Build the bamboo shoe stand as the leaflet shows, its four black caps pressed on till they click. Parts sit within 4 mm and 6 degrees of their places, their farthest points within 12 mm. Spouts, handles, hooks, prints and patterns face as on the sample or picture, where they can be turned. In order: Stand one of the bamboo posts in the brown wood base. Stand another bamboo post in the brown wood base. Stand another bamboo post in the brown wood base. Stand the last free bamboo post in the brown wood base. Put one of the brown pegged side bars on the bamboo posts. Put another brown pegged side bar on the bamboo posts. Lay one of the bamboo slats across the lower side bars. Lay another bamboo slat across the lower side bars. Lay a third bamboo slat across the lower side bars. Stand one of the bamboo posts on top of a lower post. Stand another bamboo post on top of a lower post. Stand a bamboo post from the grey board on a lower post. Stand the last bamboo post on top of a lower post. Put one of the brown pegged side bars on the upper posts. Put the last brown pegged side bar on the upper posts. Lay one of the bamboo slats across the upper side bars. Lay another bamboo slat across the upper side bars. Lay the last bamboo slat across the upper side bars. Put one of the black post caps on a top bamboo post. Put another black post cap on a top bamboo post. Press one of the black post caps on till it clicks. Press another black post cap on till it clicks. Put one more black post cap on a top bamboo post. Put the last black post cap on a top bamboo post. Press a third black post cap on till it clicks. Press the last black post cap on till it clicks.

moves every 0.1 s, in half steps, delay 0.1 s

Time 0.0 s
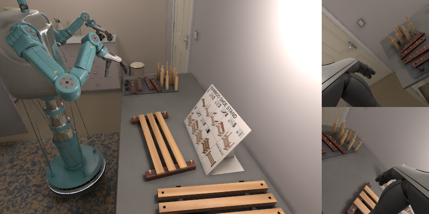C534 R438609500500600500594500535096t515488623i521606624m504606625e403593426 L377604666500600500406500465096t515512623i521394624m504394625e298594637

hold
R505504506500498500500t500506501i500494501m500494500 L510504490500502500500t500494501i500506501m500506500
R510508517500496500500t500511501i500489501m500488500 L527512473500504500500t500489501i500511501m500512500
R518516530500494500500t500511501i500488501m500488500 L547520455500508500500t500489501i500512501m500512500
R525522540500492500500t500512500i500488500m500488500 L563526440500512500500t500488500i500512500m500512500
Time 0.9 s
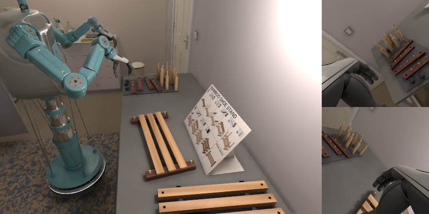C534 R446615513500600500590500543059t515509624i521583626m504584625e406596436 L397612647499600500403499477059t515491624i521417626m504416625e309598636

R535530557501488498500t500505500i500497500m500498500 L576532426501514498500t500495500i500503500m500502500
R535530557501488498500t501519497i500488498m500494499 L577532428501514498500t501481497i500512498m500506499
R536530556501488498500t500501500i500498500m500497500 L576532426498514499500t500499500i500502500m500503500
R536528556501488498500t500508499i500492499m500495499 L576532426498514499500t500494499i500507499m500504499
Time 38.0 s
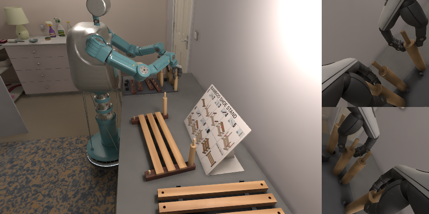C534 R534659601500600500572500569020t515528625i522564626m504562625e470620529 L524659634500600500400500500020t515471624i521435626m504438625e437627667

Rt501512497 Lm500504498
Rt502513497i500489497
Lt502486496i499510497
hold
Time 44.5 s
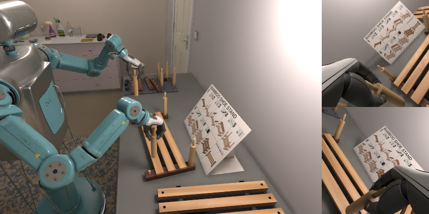C534 R493639399500600500585500553018t516529625i522563626m504560624e425618341 L462616503499600500400499496018t515470624i522435625m504439625e393615535

R502500501 Lt501483495 B487473500
B490479500
B493485501
B495490500
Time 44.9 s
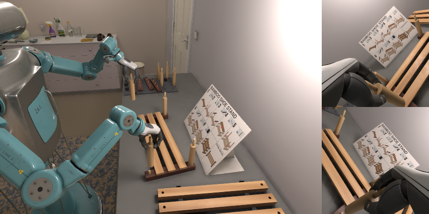C534 R490639387500600500585500553018t516529625i522563626m504561625e422618328 L459616491499600500400499496018t515470624i522435625m504439625e389615522

hold
hold
hold
hold
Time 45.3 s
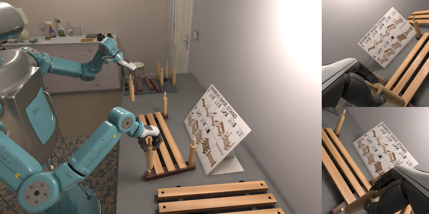C534 R489639385500600500585500553018t516529625i522564626m504561625e421618325 L459616489499600500400499496018t515470624i522435625m504439625e389615519

hold
R497506500 L499520502
R498512503 L499546504
R496518505501502498500 L497570508
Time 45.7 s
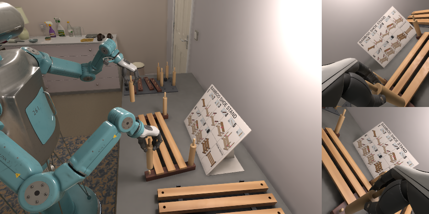C534 R489640385500600500585500553018t516529625i522564626m504561625e421618325 L459619490499600500400499496018t515470624i522435625m504439625e388615519

R495520506 L499584509498500499500
R494520505 L499590509
R494520505 L499588509
R498516503 L497570508
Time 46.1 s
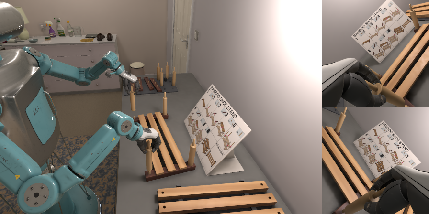C534 R488644387501600501585499552018t516529625i522564626m504561625e419620325 L458637491500600499400500496018t515470624i522435625m504439625e379624520

R499512502503502500500 L498548506
R499506502 L499524502
L500508500
hold
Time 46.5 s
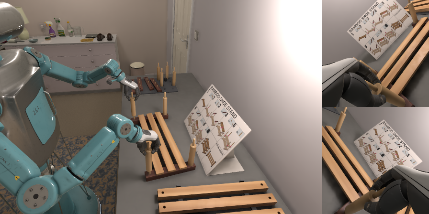C534 R488646387501600502586498551018t516529625i522564626m504561625e418622325 L458646492500600499400500496018t515470624i522435625m504439625e374628520

hold
R500504500 L502504501
R500510500 L502510501
R500512500 L502512501
R500510500 L500510500
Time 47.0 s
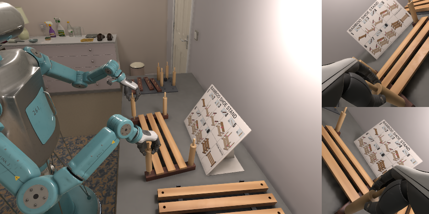C534 R488647387501600502586498551018t516529625i522564626m504561625e418622325 L458647493500600499400500496018t515470624i522435625m504439625e374628520

R500508500t501517495 L500508500
R500508500 L500508500
R500510500 L500510500
R500510500 L500510500
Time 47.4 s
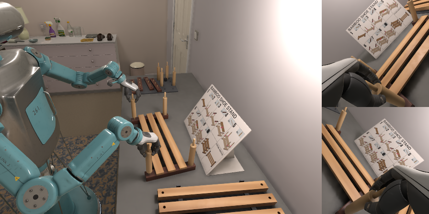C534 R488649387501600502586498551018t515529624i522563626m504561625e417623325 L459649493500600499400500496018t515470624i522435625m504439625e373629520

R500510500 L500510500
R500512500 L500514500
R500512500 L500512500500502500500
hold
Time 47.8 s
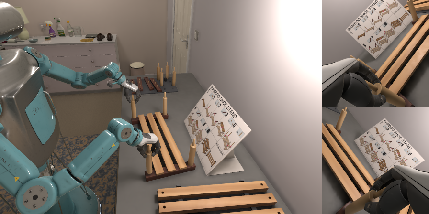C534 R488650387501600502586498551018t515529624i522563626m504561625e417623325 L459650493500600499400500496018t515470624i522435625m504439625e373629520

hold
hold
R501510498t504525491i498479492m501495498 L497510500t504475491i498519493m501507497
R498514499t504530488i498476490m501493497 L497514500t504470488i498522491m501509496
R498518499t505532487i498474489m501491496 L497516500i499523491m501510496
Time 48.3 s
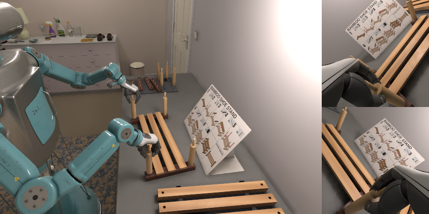C534 R488651387502600502586497551018t515530624i521563626m504561625e417623325 L458651493501600499400501496017t515470624i521436625m504439625e372629520

R498520499 L499518502t504469488
R500520497 L499520502
R500520497i490474488m500495498 L497522500
R500520497t510527489i488474488 L497520500
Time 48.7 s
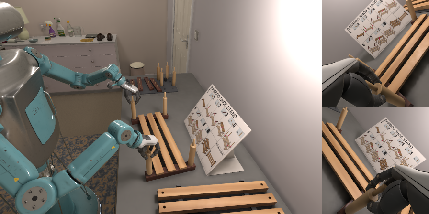C534 R488653387502600503586497551010t510534623i532560625m505557624e416624325 L458653493501600499400501496017t514470624i523436625m505439625e371630520

R500522497 L499520502
R498522499t513527489i492473488 L500520500t506469487
R498522499i496472488 L498522499
R498522499 L497526500
